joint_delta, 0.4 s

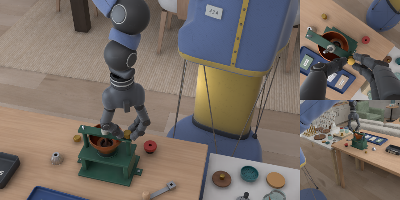R joints 127 28 -121 108 -68 26 38, 730 -124 182, -1 0 -100, -62 78 0, 14, tips 0 -19 176, 15 18 177, -15 18 177. Torso joints 525. Camera 1332 227 925, -68 -31 -67, -41 91 0

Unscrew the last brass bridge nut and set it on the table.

R528482455501547517067486t500510496i500492497m500494498
